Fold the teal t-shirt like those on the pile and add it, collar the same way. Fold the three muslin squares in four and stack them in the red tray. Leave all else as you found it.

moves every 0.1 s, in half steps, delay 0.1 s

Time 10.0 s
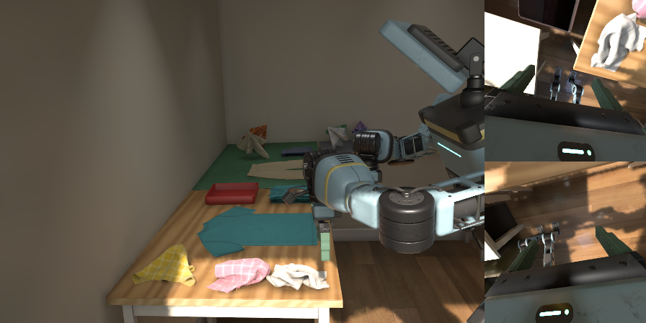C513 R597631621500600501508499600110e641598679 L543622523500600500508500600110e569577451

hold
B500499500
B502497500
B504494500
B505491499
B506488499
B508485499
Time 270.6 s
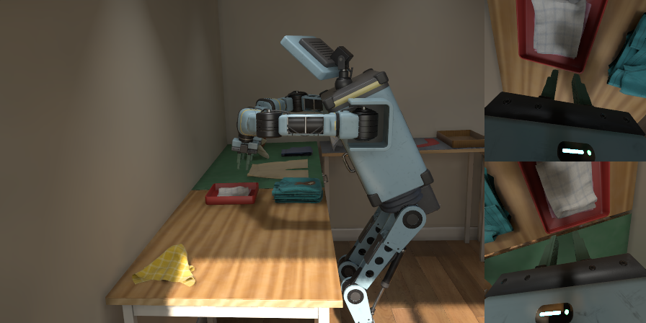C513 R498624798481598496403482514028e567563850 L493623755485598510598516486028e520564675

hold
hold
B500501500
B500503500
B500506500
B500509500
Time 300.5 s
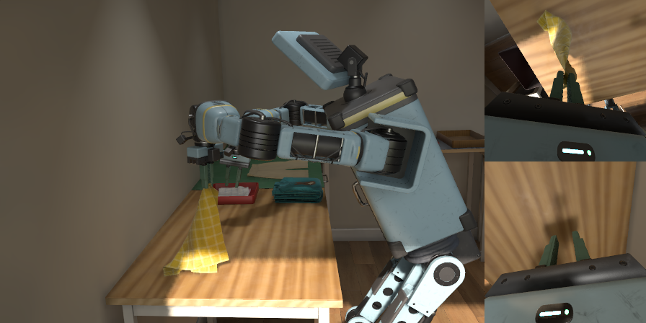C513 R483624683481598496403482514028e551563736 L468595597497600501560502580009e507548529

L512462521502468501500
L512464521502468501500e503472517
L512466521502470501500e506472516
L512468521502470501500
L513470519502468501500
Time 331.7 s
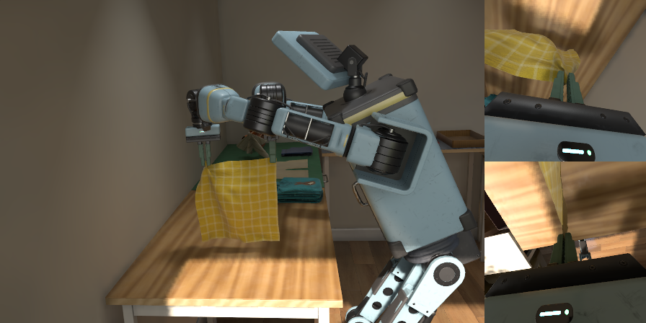C513 R520589626499600499512501599002e526553701 L464588632501600500400501500008e512543572

hold
R499500526500494500500e516482527 L499500502500496500500
R498502555500486500500e531482561 L500500504500490500500
R499502577500478500500e536502573 L501502507498484499500
R499506586500470500500e540518574 L500504509498480499500
R498506574500468500500e542508566 L497506505500478500495
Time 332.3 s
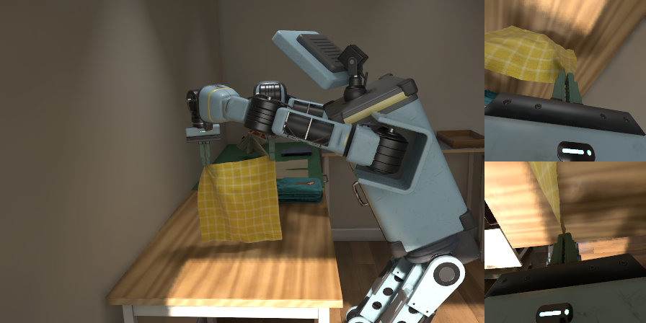C513 R520590641499600499496501600002e533552715 L464589633501600500401501489004e512543574

R499508553500470500500e537494549 L499508502500480500500
R501512529502474501500e522496528 L502512496500482500500
R502516510502478501500 L503518495500486500500
R504524491 L501524483499492502500
R508534475500496500500 L504534473
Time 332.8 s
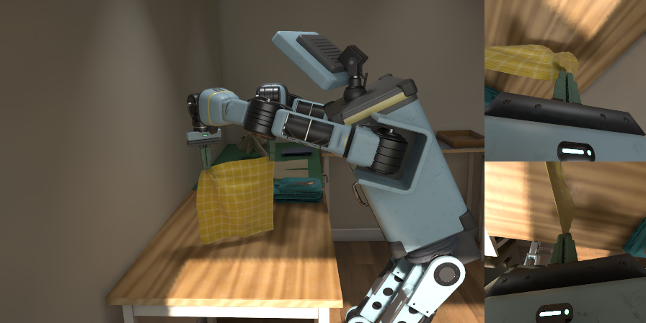C513 R520594648499600499475501597002e538553722 L464593632501600500403501475002e511544571

R512540461500500500495 L510538460500498500500
R513538453 L512538452
R513538449 L513538449
R514540447 L516542448
R515546445 L515546445
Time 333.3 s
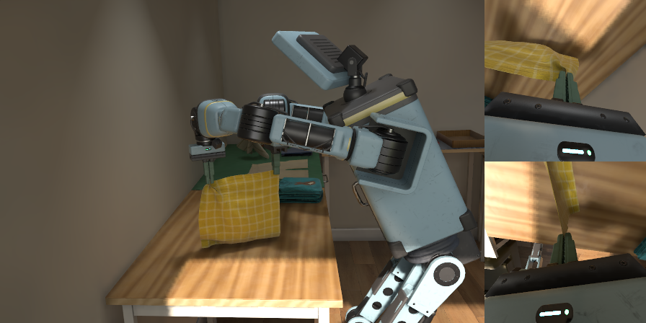C513 R524605635499600499475501597002e530558712 L468604620501600500403501474002e506546553

R514552442 L516552443e496508434
R515554441 L517556442e499508437
R515556441 L517556442e503494446
R516558443 L519558442e506486454
R515558445 L518556444e508484460
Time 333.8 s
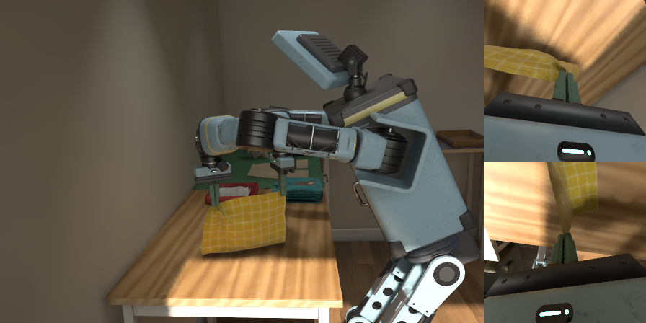C513 R528620619499600499474501597002e523565697 L472619604500600500403500474002e506546537

R514556442500500500500 L518556444501500498500e508486464
R514556442e487546439 L516556443e507492466
R513558444 L516558443e507498466
R514556447 L516556448e505504471
R514552447 L513552449e506506469
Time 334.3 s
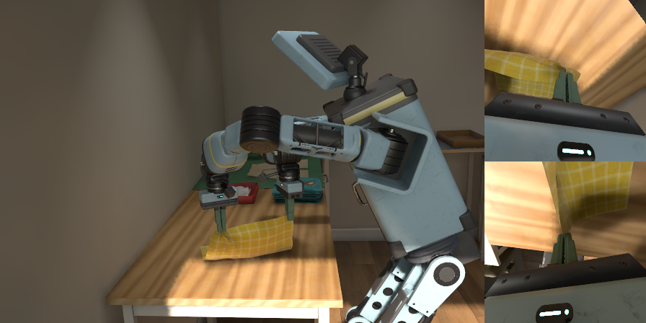C513 R531635604499600499474501597002e520576681 L476634589501600500403501474002e508545528

R513554449 L516556448e504512473
R511550450 L514550451e504508478
R512550451 L513548453e504510478
R514550456 L515550454e504512478
R511542459500500500500 L512544457e504514478
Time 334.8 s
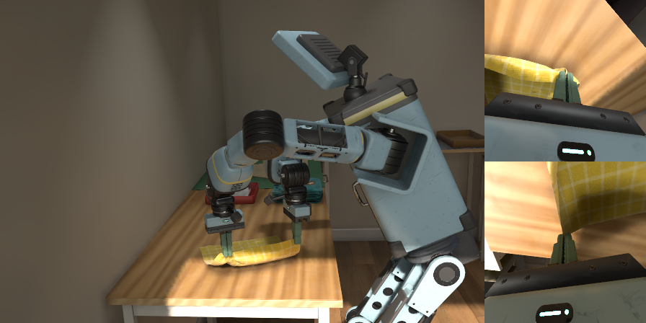C513 R535649590499600499474501597002e521585666 L480649575501600500403501474002e509548521

R509538462504500502500 L510538465e503510484
R508536469508500502500 L510534469
R506528474508500502500 L508524475
R506524478508500502500 L506522478
R505516485505500503500 L504516487
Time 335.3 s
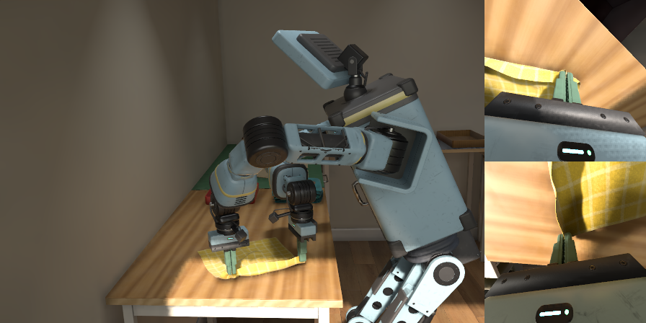C513 R537658582498600505475494597002e523589654 L482657567501600500403501474002e510551516

R502508492504500502500 L502508492
R501504498 L502504496
hold
L500500500
hold
R500500500502500501510 L500500500500500500510
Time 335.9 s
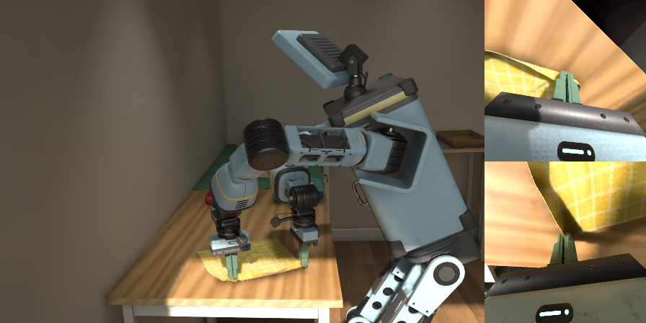C513 R538659581497600507475493596002e524590652 L482659566501600500403501475002e510552516

R500500500502500501505 L500500500500500500505
R501500498500500500510 L498500499500500500511
hold
R499498497500500500511 L496498498500500500513e502508492
R500498496 L492496494e504516482
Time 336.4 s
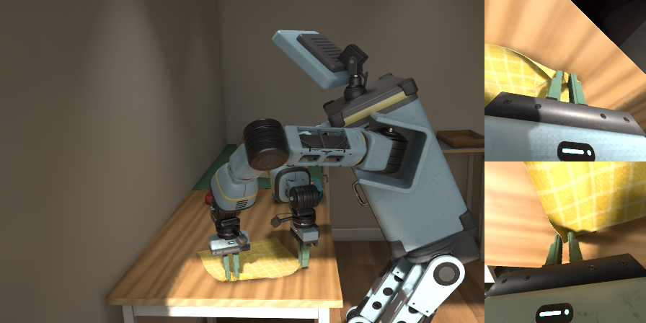C513 R538659580497600507475492596015e524590651 L482658566501600500403501475024e510552515

R502496492500500500503 L489496490500500500503e505516480
R502488492 L490490489e506506483
R503476493 L493478492e509498482
R503466495 L494466495e511498477
R501460498496500498506 L500460496e513502473
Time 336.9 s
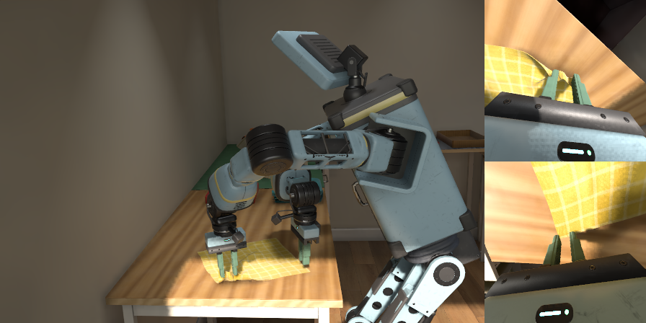C513 R538654578497600507475492596018e524588649 L480654564501600500403501474027e512554509

R493460506493498497500 L506460501e512504475
R485462513490500498500 L513464506e513498477
R484474515490500498500 L514474507e509496486
R488482512492500498500 L510480507
R495494506 L507494503
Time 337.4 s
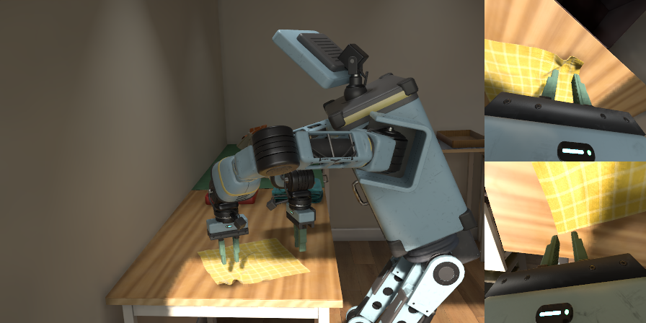C513 R535646581499600499474500597024e522584657 L482645565501600500403501474027e515554505

R497496501498500499503
hold
hold
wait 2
R496500505500496500500 L500500500500508500500
R489498508500492500500 L502500501500516500500
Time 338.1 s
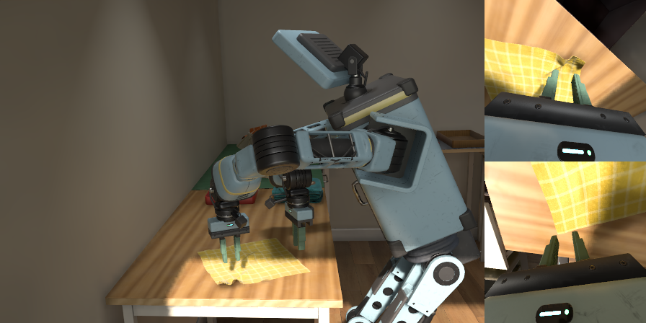C513 R535646581499600499474501597027e521584658 L483645565501600500403501475027e515553505

R485498513502486501500 L504500502500526500500
R482498516502482501500 L504500500500534500503
R480498519500482500500 L505500498502536501500
R480496519500482500500 L505500498502536501500
R480496519500482500500 L504500500500536500500
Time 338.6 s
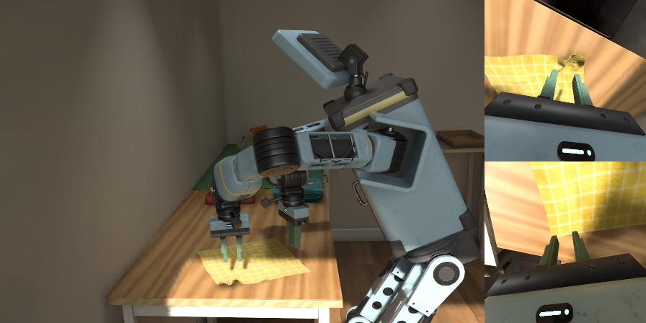C513 R530645586499600499460501592027e520582663 L484645565501600500400501503030e515554503

R480498519500482500500 L506500501500536500500
R480500519500482500500 L507502499500536500500e500498500
R480500519499482502503 L507502499500536500500
R479498521499482502500 L507500499500536500500
R479496521500482500500 L507500499500538500500
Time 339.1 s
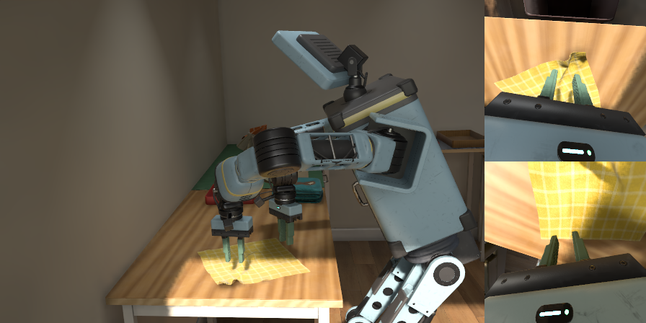C513 R525645591499600499445501584030e520581669 L485645565501600500407501537030e516554503

R480500519500482500500 L507502499501538498500
R480500519500482500500 L506502501503536499500e501498498
R479500521502482501500e498486519 L507502499502536501500
R481500522502482501500 L509500500500536500500e503510493
R479498521500482500500 L508498502500536500500e505520489
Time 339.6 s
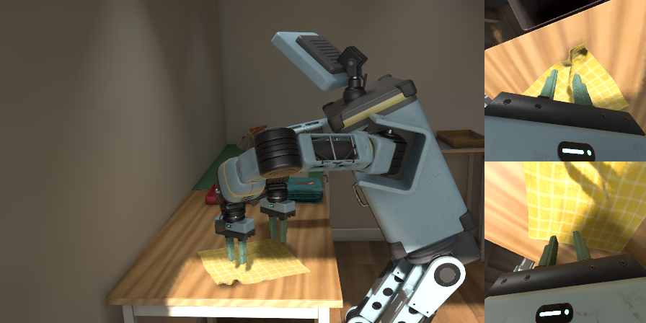C513 R519644597499600499431500573030e519578674 L487645564501600500426500567030e516555502

R481502522500482500500 L512506499500536500500e504516491
R478500523500482500500 L509502500502536501500e503506495
R480502524500482500500 L511504501500536500500
R479500521500482500500 L510500502500536500500
R479496521499482502500 L511498505500536500500
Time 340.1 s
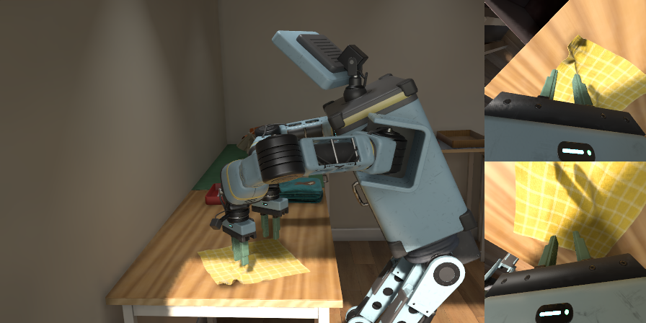C513 R514645603499600499420500560030e520578680 L490646565501600500453500588030e517557500

R480502524500482500500 L513502504500536500500
R480502524502482501500 L512502503500536500500
R478502523502482501500 L512502503500536500500
R478500523500482500500 L513504504500536500500e499496502
R480500524500482500500 L513504504501536498500e498494504
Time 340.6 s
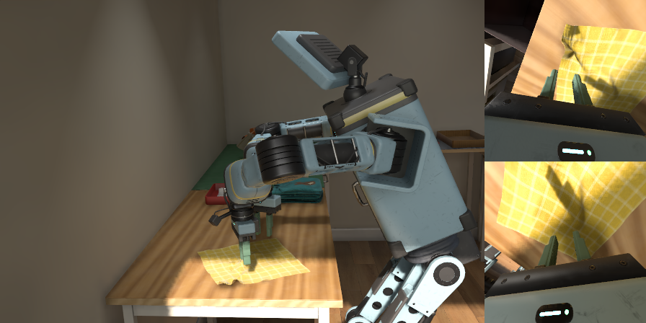C513 R508645609499600499411500545030e521577686 L494646566501600500486500599030e517558500

R480502524499482502500 L513502506500536500503
R480504524499482502500 L513502504502536501500
R480502524500482500500 L512502503502536501500
R479502521502482501500 L512504503500536500500
R479502521502482501503 L511504505500536500500
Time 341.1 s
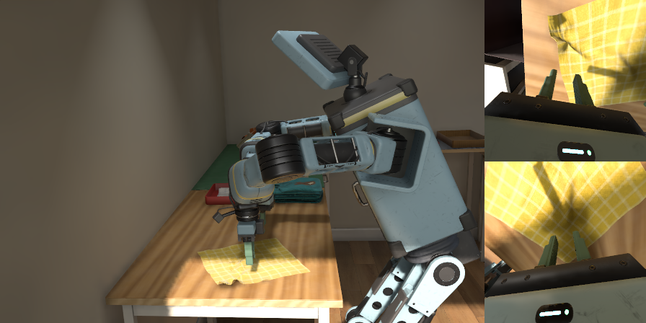C513 R503645616499600499404500529030e522576690 L497647567501600500520500598033e517558500

R478504523500482500500 L511504505500536500500
R476506526500482500500 L513506504501538498500e497496505
R476508526500482500500 L513506504501536498500
R475510526500482500500 L513506504500536500500
R475512526500482500500 L514510502500536500500
